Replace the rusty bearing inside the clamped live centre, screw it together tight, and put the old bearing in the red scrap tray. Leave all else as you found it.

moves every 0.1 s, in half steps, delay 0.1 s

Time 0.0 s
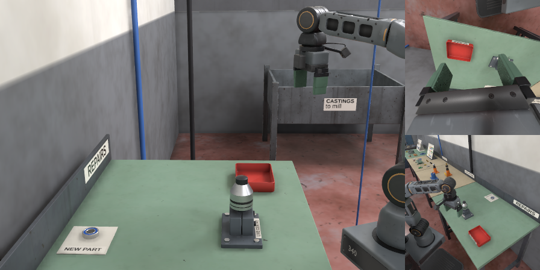C518 R574571569499600500532500405094e633539510

hold
R500496500
R500486500e500486500
R500474500e500472500
R500464500e500462500
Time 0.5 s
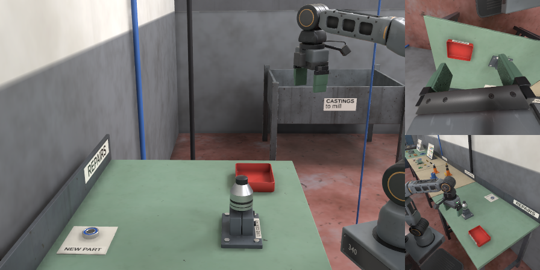C518 R574568569499600500532500405094e633538511

R500454500e500460500
R500450500e498458501
R500454500e498458501
R500458500e500458500
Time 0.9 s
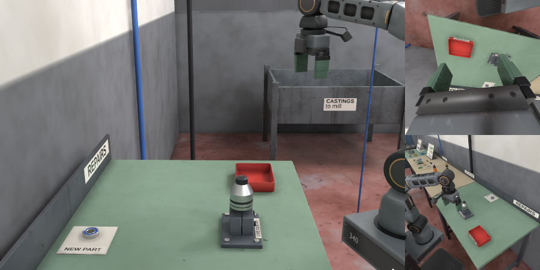C518 R574559569499600500532500405094e633529511

R500460500e500458500
R500460500e500458500
R500456500e500458500
R500458500e500458500
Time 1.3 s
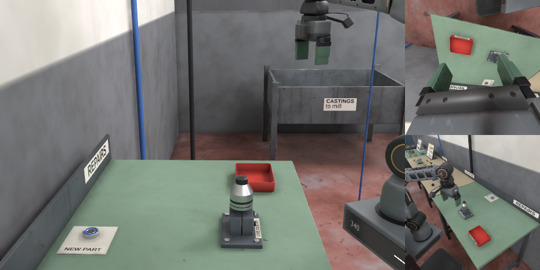C518 R574549569499600500532500405094e633520511

R500460500e500458500
R500460500e500458500
R500458500e500458500
R500458500e500458500
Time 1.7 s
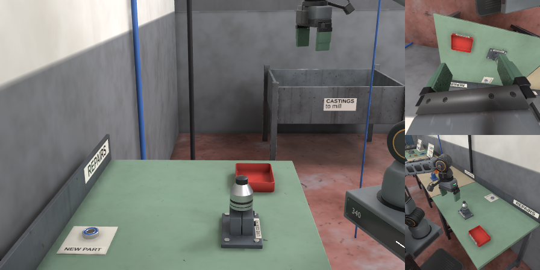C518 R574539569499600500532500405094e633511511

R500464500e500458500
R500474500e502460499
R500486500e502478499
hold
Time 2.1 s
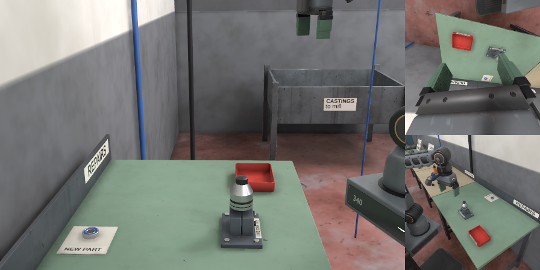C518 R574532569499600500532500405094e633501510

hold
hold
hold
B501500499
B509500496
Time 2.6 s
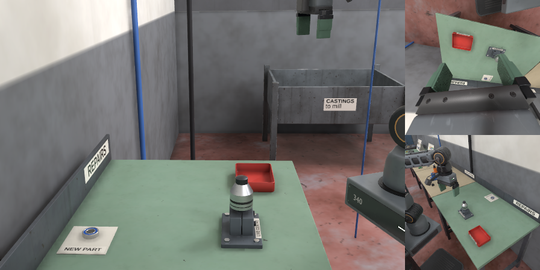C518 R574532569499600500532500405094e633501510

B523500490
B538499484
B548499479
B554499478
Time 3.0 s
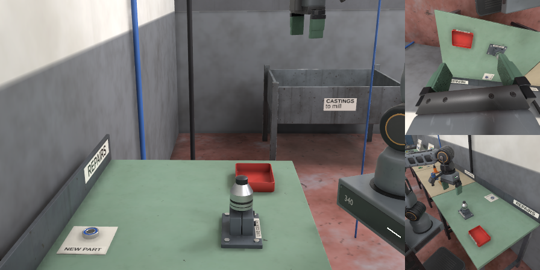C518 R567532568499600500530500404094e624501508

B556499478
B553499478
B545499481
B533499486
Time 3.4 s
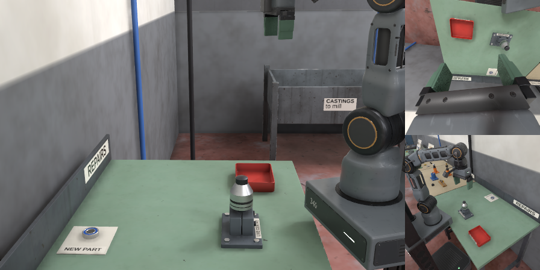C518 R547532566500600500523500403094e600501502

B519500493
hold
hold
hold
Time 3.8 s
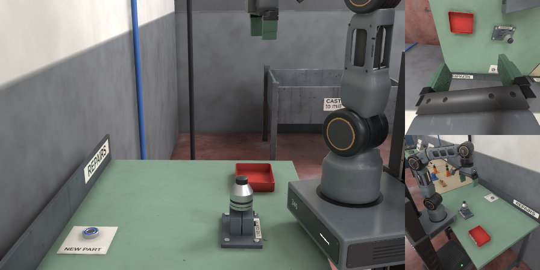C518 R539532566500600500520500402094e591501500

R497500499
hold
hold
R489510483500522500460
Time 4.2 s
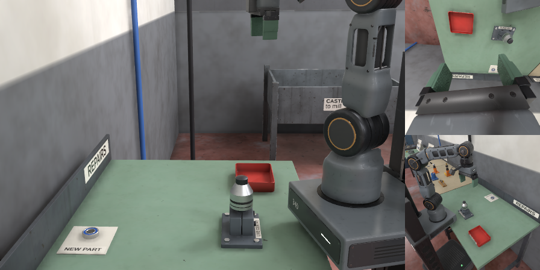C518 R540532566499600500520500402094e591501501

R477524460500546500460
R464536435500572500460
R458546418500592500500
R456554407500598500500
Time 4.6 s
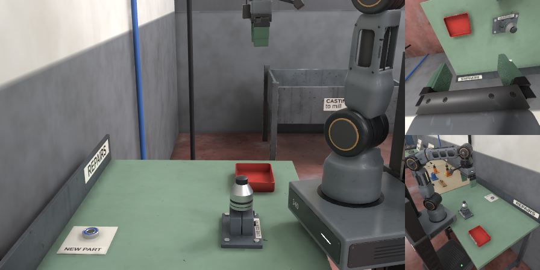C518 R535537558500600500487500401094e594501498

R459560405499600503460
R464564405499602503468
R468568407498602501500
R472576411498602501500
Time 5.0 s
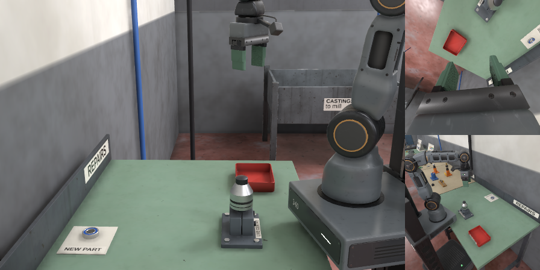C518 R527550537500600501422500438060e602502496

R478584417498602501500
R483592424499602503500
R486598433499600503500
R489606445498600501500
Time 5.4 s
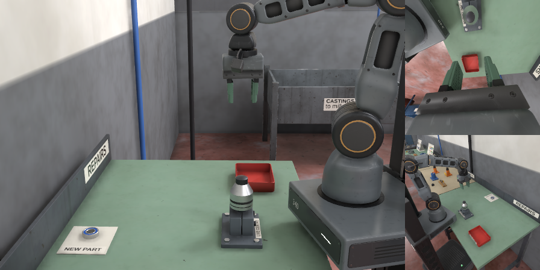C518 R522569518500600501401499511046e603502500

R492612458498598501500
R495612473498580501500
R497604483498558501500
R497580492500532500500
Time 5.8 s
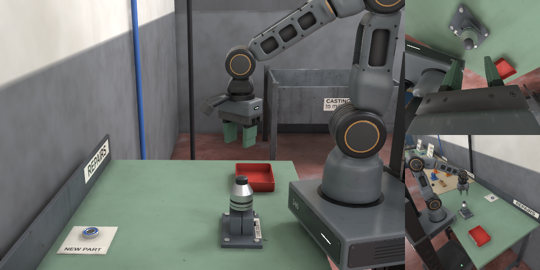C518 R520593509500600500431500572046e594501503

R499552498
R500528500
R500514500
hold
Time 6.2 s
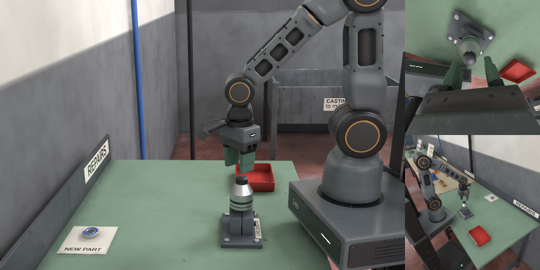C518 R520606507500600500442500582046e585501503

hold
hold
R505520497
R510540494
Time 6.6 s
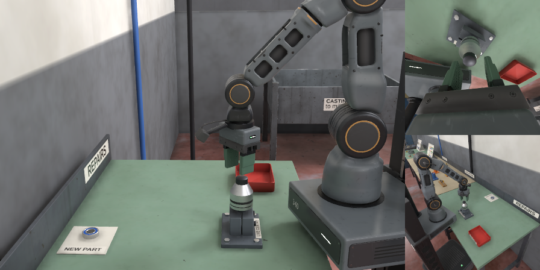C518 R520607507500600500442500581046e584501503

R508542495
R501530497498500501460
R500516500500500500460
R500506500500500500460
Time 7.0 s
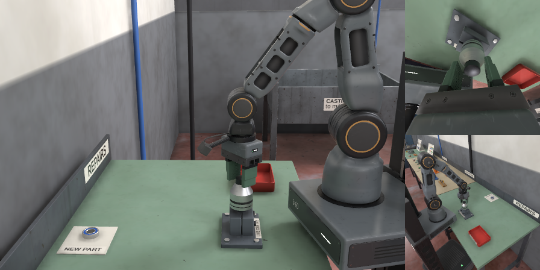C518 R521615506500600500442500581046e578501504

hold
R500498500500500500460
R500498500501500502467
hold
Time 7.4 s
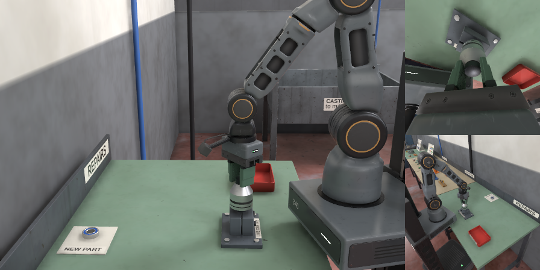C518 R521615506500600500442500581030e578502504

R498502501500500500500
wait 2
R501502502500450500500
R501502502500400500500
R501502502500382500500
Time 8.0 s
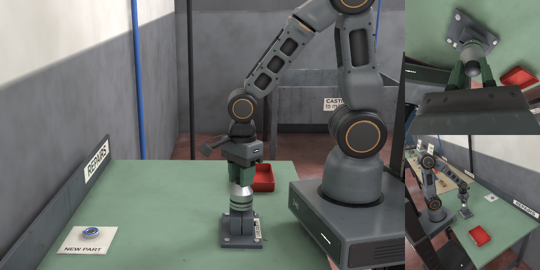C518 R521615506499600500431500572030e578501504

R501502502500382500500
R499502503502382499500
R499502503502382499500
R499502503500382500500
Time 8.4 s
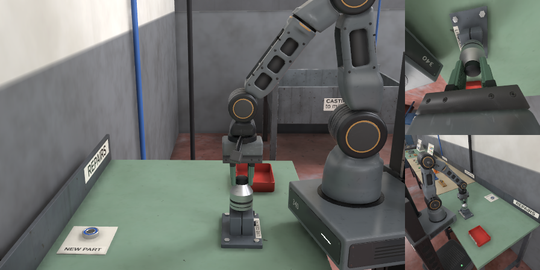C518 R522615506500600500400500492030e578501504

R499502503500382500500
R499502503500382500500
R498502504500382500500
R497502502502382499500
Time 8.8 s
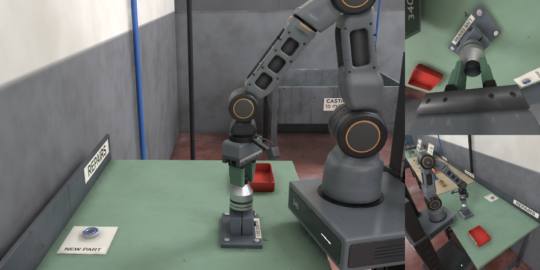C518 R522615506499600500444499417030e579501504

R497502502502382499500
R498502501500382500500
R498502501500382500500
R498502501500382500500
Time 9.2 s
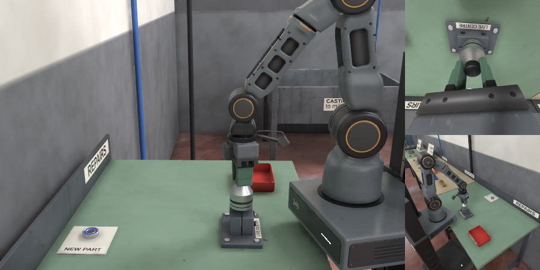C518 R522615506500600500530500404030e579501504

R498502501500380500500
R497502499500382500500
R497502499500382500500
R499502498500382500500
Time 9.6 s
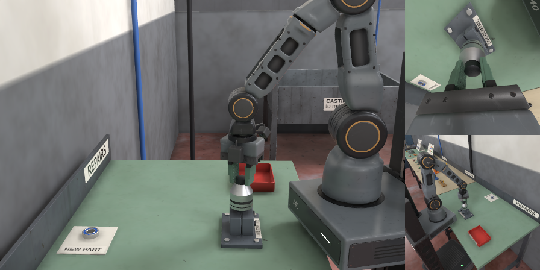C518 R522615507500600500593500463030e579501504

R499502498500382500500
R500502500500382500500
R500502500500390500510
R500502500500432500508
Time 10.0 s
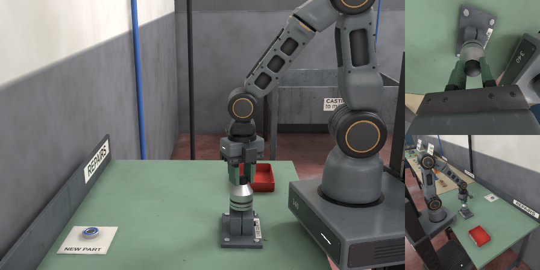C518 R522615507499600500587501550030e579501504

R500502500500476500500
hold
hold
hold
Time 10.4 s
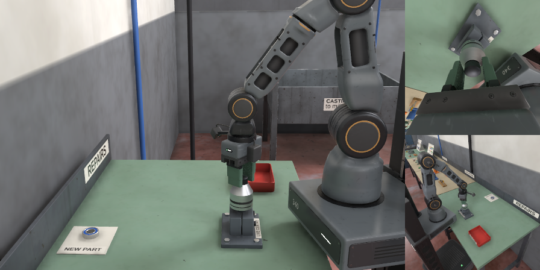C518 R521615507500600500568500574040e578502504

hold
hold
R500500500500548500500
R502500499500598500500
R502500499500614500500
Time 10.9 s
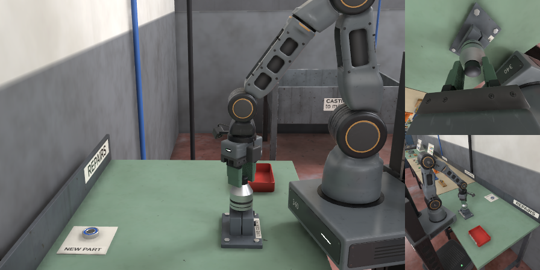C518 R522615507499600500578501563038e578501504

R500498500500616500500
R500498500500618500500
R500500500500616500500
R500500500500616500500
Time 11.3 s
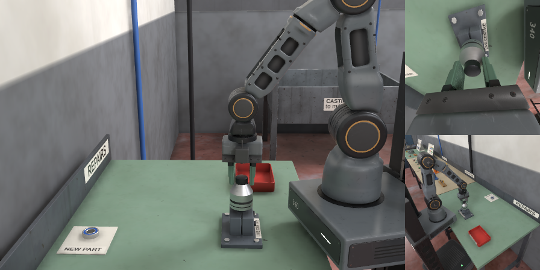C518 R522615506499600500598501479038e579501504

R500500500500616500500
R500498500500616500500
R500498500500616500500
R500500500500616500500
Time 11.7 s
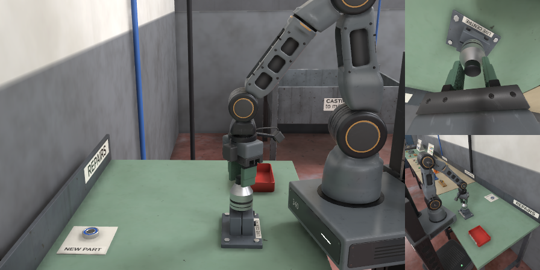C518 R522614506499600500545500411038e579501504

R500500500500616500500
R500498500500616500500
R500498500500616500500
R500500500501618502500
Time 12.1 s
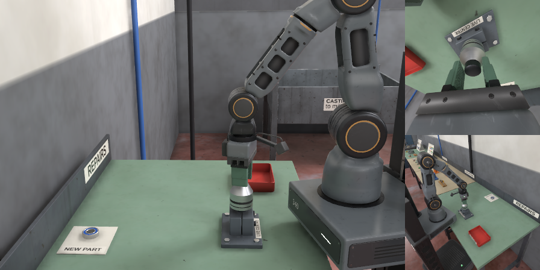C518 R522614506500600500459500409038e579501504

R499500498501618502500
R499498498498616501500
R498498501498616501500
R499500503500616500500
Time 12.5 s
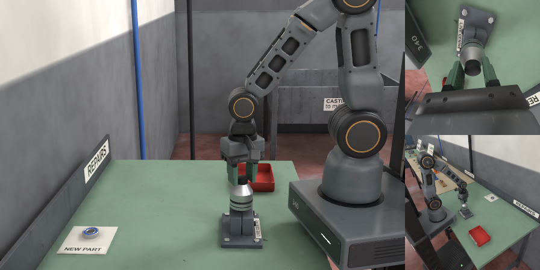C518 R522614506499600500403499475038e579501504

R500500500500616500500
R500500500500616500500
R500498500500608500462
R500500500500566500500
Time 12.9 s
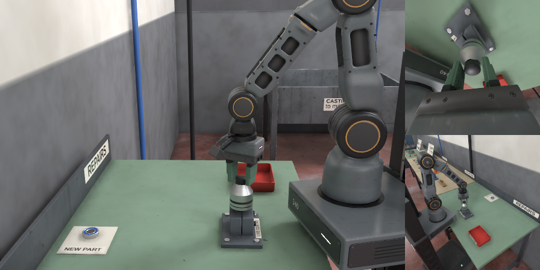C518 R522614506500600500420500560038e579501504

R500500500500522500500
hold
hold
hold
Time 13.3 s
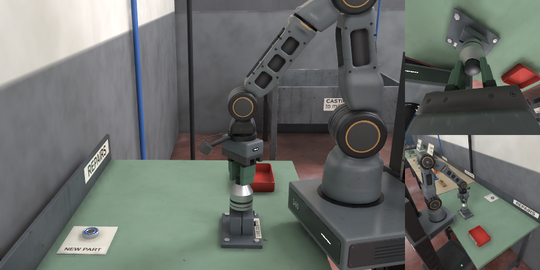C518 R522614506500600500441500581030e579501504

R500500500500492500500
R500500500500450500500
R500500500500406500500
R500500500500388500500
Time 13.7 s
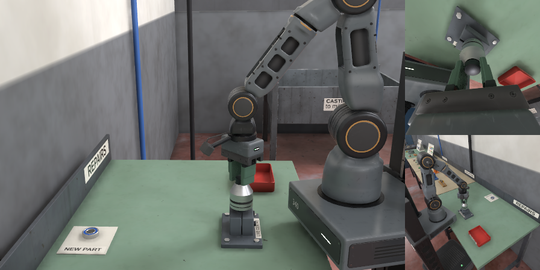C518 R522614506500600500428500570030e579501504

R500500500500384500500
R500500500500384500500
R500500500500384500500
R500500500500382500500
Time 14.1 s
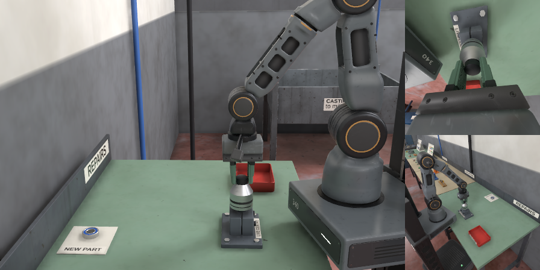C518 R522614506499600500401499490030e579501504

R500500500500382500500
R500500500500384500500
R502500499500384500500
R502500499502384499500
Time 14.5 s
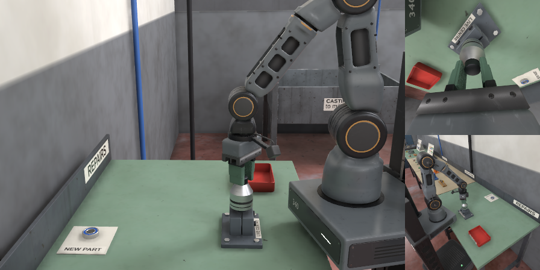C518 R522614506499600500446499416030e580501504

R503500501502384499500
R501500502502382499500
R501500502502382499500
R501500502502384499500
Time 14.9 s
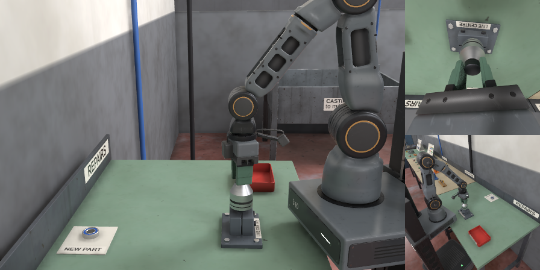C518 R522614506499600500532500405030e580501504

R501500502502384499500
R501500502502382499500
R501500502500382500500
R501500502500384500500
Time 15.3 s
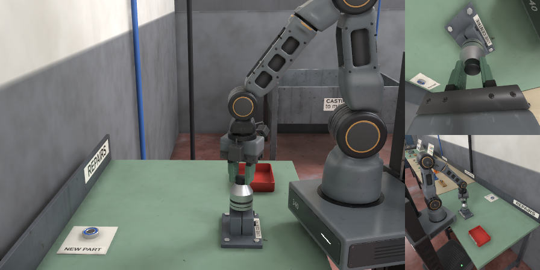C518 R522614506500600500594500465030e580501504

R501498502500384500500
R501498502500384500500
R501500502500392500510
R501500502500432500508
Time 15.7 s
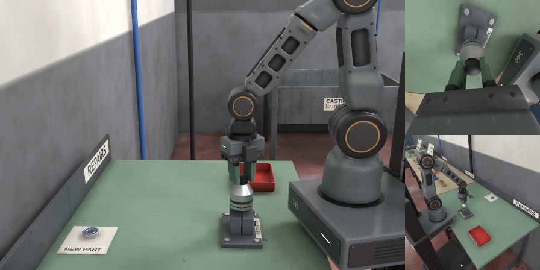C518 R522614506499600500586501551030e580501504

R501500502500476500500
hold
hold
hold
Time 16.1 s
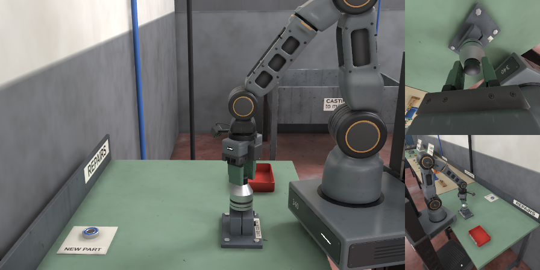C518 R522614507500600500566501575038e580501504

hold
hold
R497498499500550500500
R497500499500600500500
R500500500500616500500
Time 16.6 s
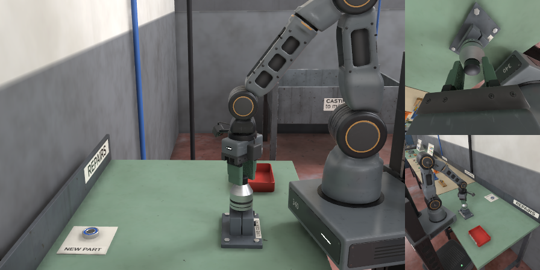C518 R522613507499600500577501563038e580501504

R500500500500616500500
R500500500500616500500
R500500500500616500500
R500500500500616500500
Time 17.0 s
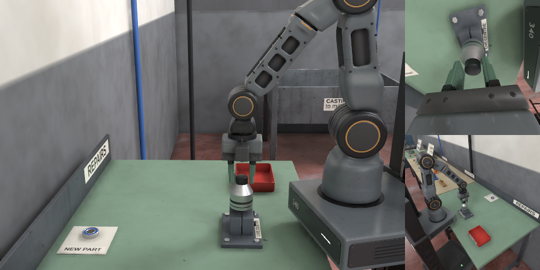C518 R522613507499600500598501480038e580501504

R502500499500616500500
R500500500500618500500
R500500500500618500500
R500500500500616500500
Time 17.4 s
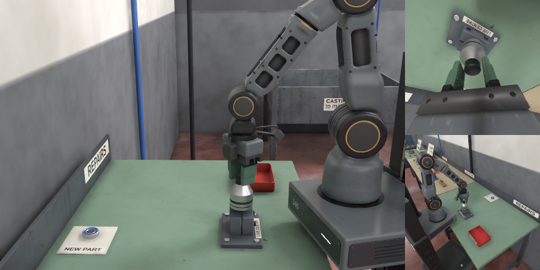C518 R522613506499600500545500411038e580501504

R500500500500616500500
R500500500500616500500
R500500500500616500500
R500500500500616500500
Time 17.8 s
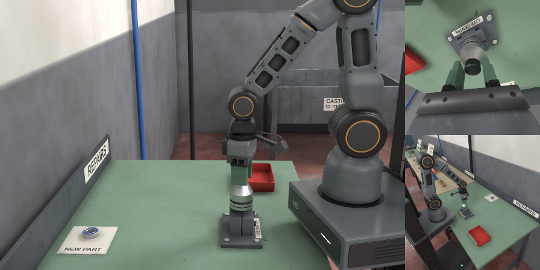C518 R522614506500600500459500409038e580501504

R500498500500616500500
R500498500501618502500
R500500500501618502500
R500500500498616501500
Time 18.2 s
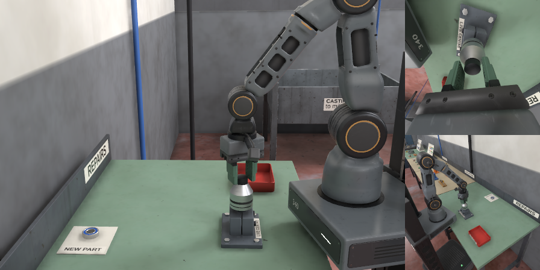C518 R522613506500600500403500475038e580501504

R499500498498616501500
R500500500500616500500
R500500500500608500462
R498500501500568500500
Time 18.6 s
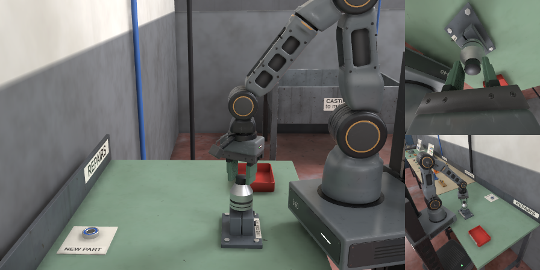C518 R522613506500600500420500560038e580501504

hold
R500500500
hold
hold
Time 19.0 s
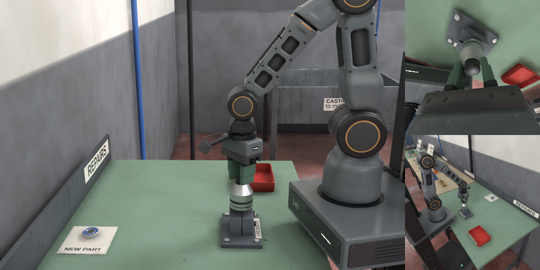C518 R522613506500600500441500581031e580501504

R500500500500492500500
R500500500500450500500
R500500500500406500500
R500500500500388500500
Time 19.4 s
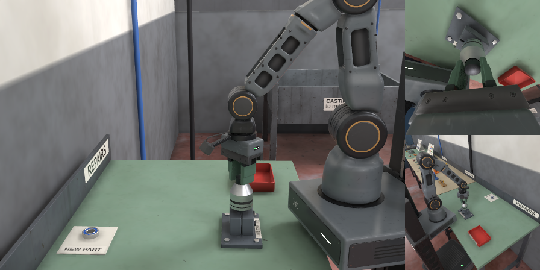C518 R522613506500600500429500570030e580501504

R500500500500384500500
R500500500500384500500
R500500500500384500500
R500500500500382500500
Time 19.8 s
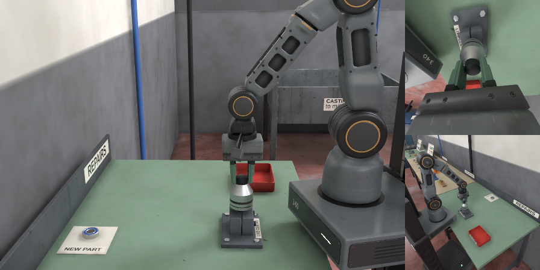C518 R522613506500600500400500490030e580501504

R500500500500382500500
R500500500500384500500
R500500500500384500500
R500500500500384500500
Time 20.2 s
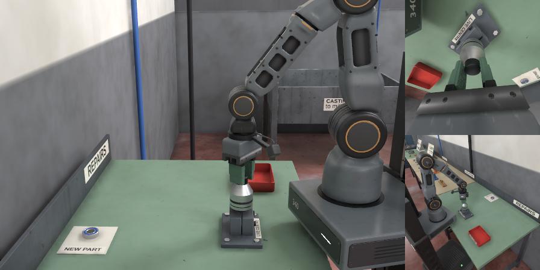C518 R522613506499600500446500416030e580501504

R500500500500384500500
R500500500502382499500
R500500500502382499500
R500500500500384500500
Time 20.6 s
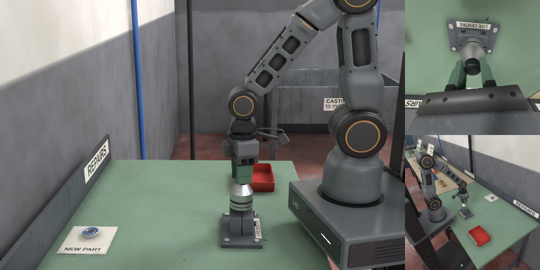C518 R522613506499600500532500405030e580501504

R500500500500384500500
R500500500500384500500
R500500500500382500500
R500500500500382500500
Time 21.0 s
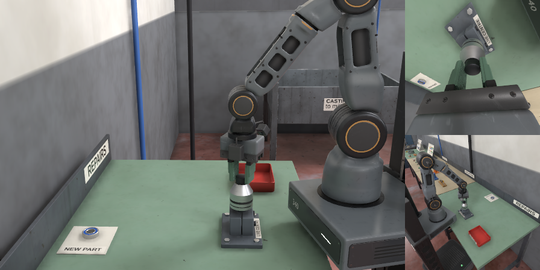C518 R522613507499600500594500465030e580501504

R500500500500384500500
R500500500500384500500
R500500500500392500510
R500500500500432500508
